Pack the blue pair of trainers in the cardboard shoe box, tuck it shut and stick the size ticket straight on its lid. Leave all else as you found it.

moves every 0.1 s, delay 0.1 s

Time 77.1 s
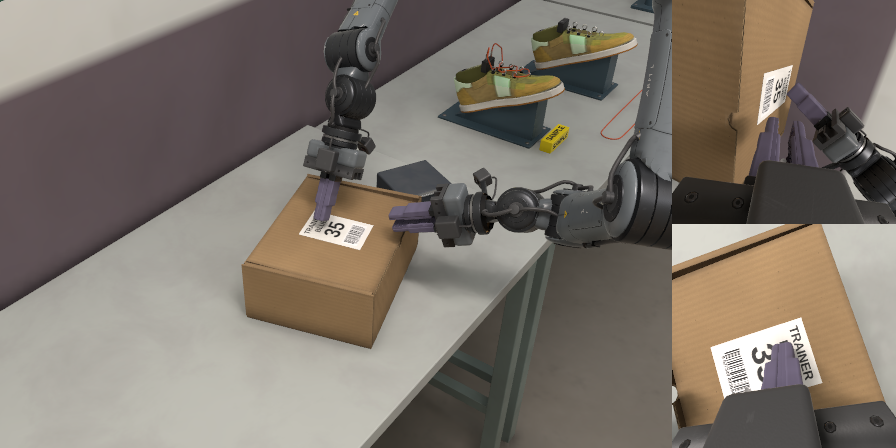C536 R495696523477586455412500547000e536596613 L526687513411532534470405510013e593623428

R512510496 L523479491500501500500
R502510499e500503494 L521479493
R499508500 L520480493
R499505500 L519482493500499501500
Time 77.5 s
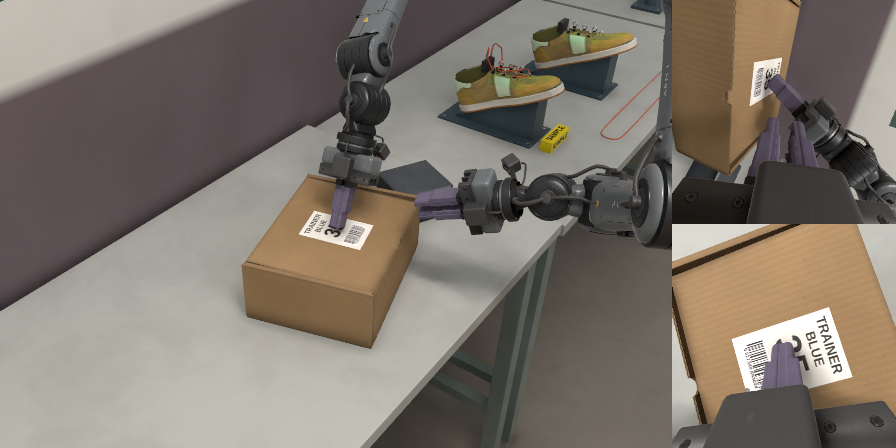C536 R500700521478587455411502546000e537597612 L536678509412532535469405510013e597618421

L516485494
L511489496499499501500
R500503501 L506494498499499501500e511500499
R501498500 Le510501501
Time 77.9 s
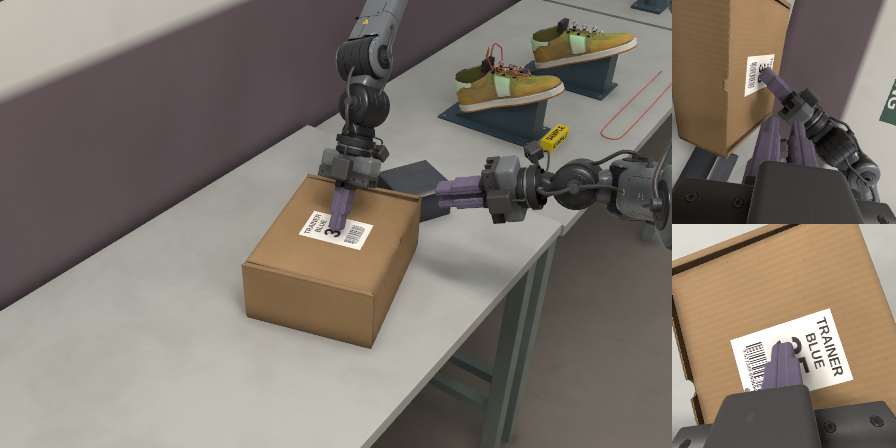C536 R500700521478586455411502546000e537597612 L542672507411532533470405511013e602617419

R503491500500500499500
R511488496499499498500
R524493491499499498500
R527502490499499498500
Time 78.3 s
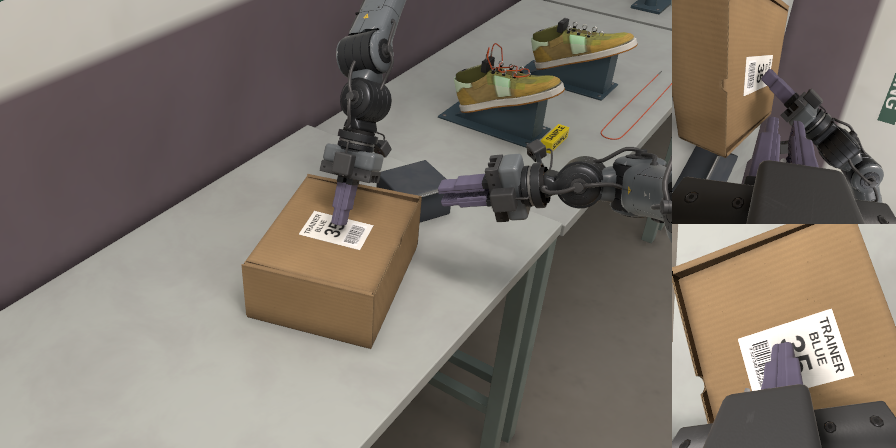C536 R504696520480587454411504546000e537597614 L542671507411531533471405511013e603617419

R515509495
R502510499
R499509500501500500500
R500506500
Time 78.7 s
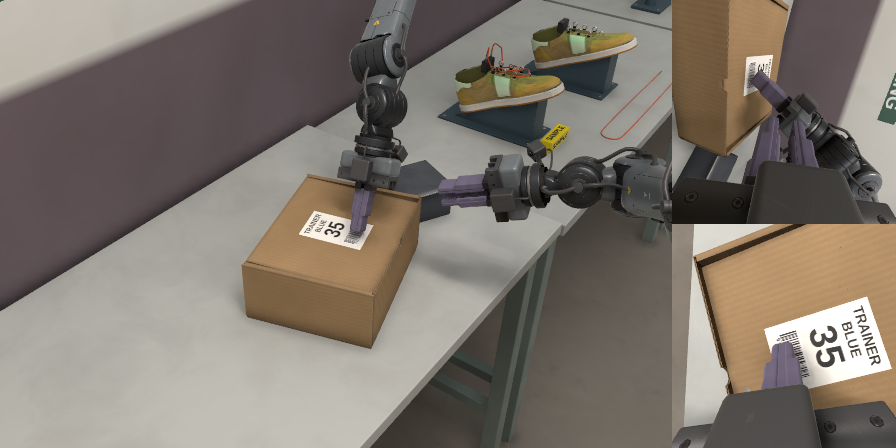C536 R509700518481587454411505545000e538600612 L543672507411531533471405511013e603617419

R500503500
hold
R500503500500500499500
R500499500
R500491500e496493503
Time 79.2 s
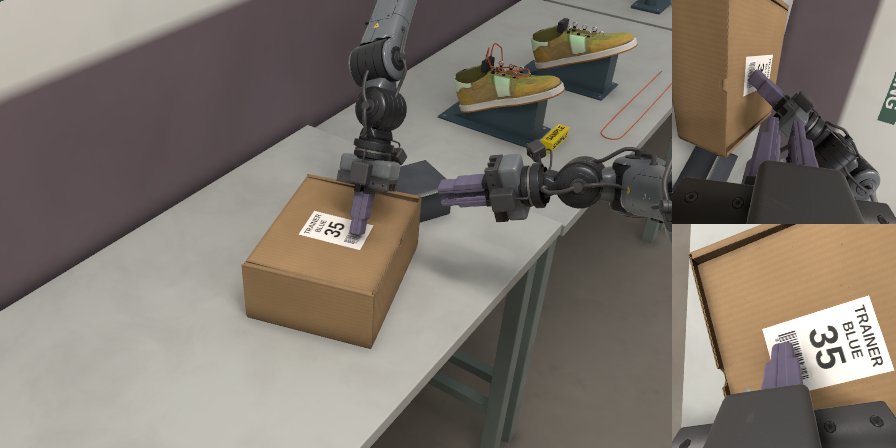C536 R509700518482587454411506545000e538600612 L543672507411531533471405511013e603617419

R500488500
R499493501
R500498500
hold
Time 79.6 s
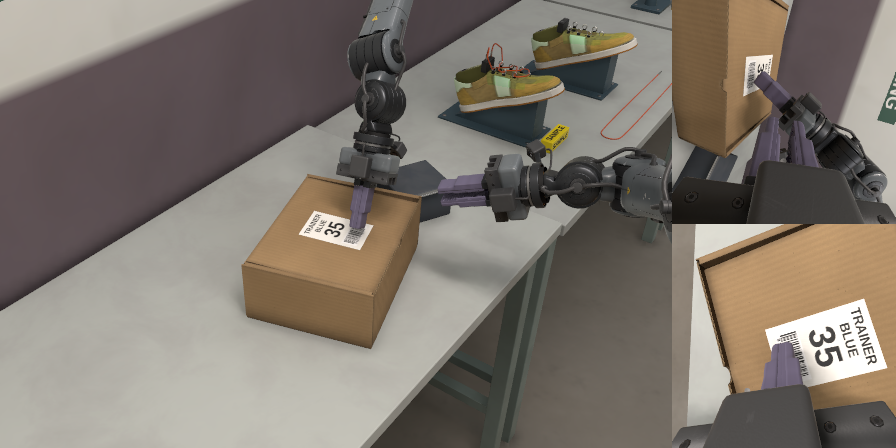C536 R509697518482587454411506545000e537597613 L543672507411531533471405511013e603617419

hold
R499490499499499500540 L503500500501503498540
R497477498499499500540 L507499499501506497540
R494461497499499500540 L511497497501508496540
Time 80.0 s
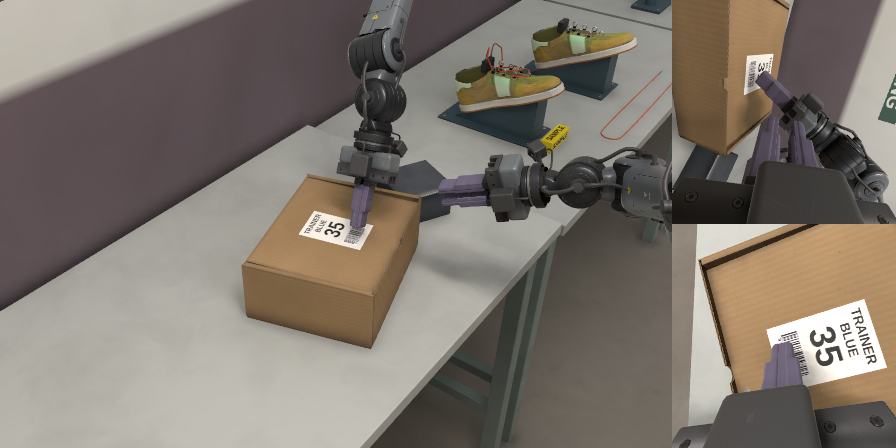C536 R509694517483587453411506544000e536595615 L544672507413533536469406511013e602614416

R494451496498499501540e489475511 L515496497501509495540
R495458497498499501540 L513496497501507496540
R497472498499499500540 L509498498501504498531
R499486499500500500537 L506499500
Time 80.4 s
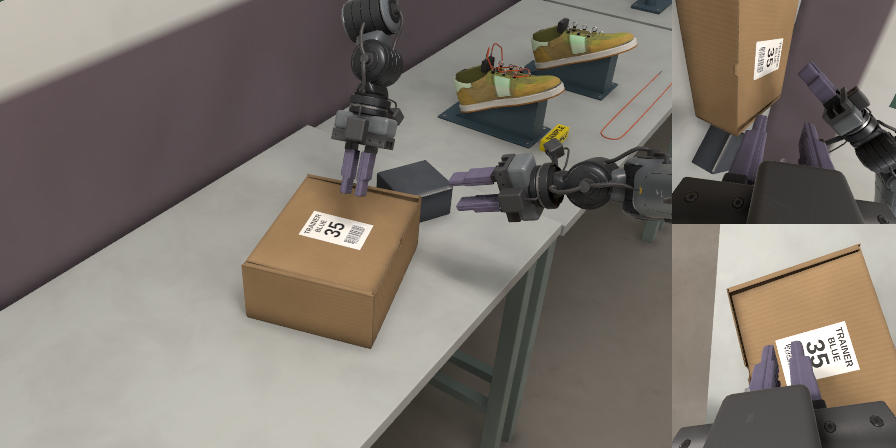C536 R507676516482585451410506543030e533587619 L549670506419537545465407513050e601608410

R500495499500500500500
R500500500
hold
hold
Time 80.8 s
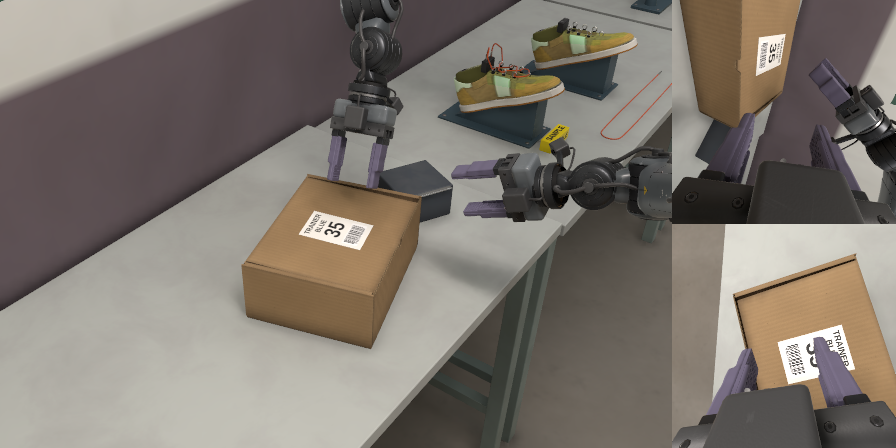C536 R506673516482585451410506543060e532586619 L550670506419537546465407513060e602608410

hold
hold
hold
hold
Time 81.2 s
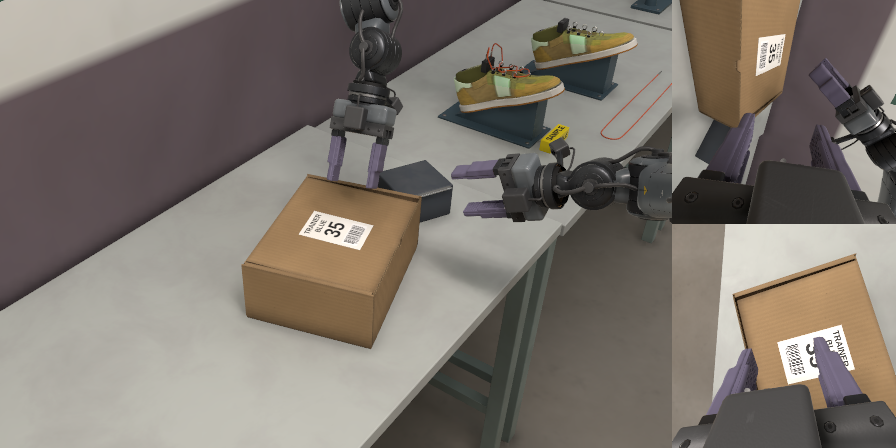C536 R506673516482585451410506543060e532586619 L550670506419537546465407513060e601608410

hold
hold
hold
hold
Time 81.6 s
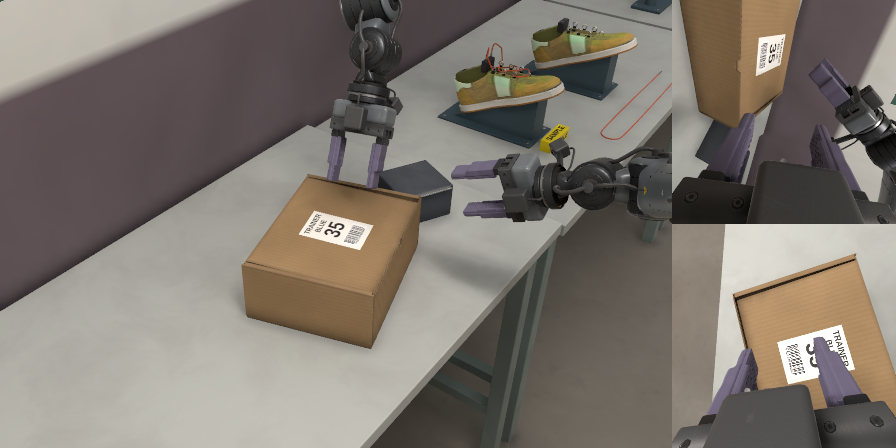C536 R507673516482585451410506543060e532586619 L550670506419537546465407513060e601608410

done
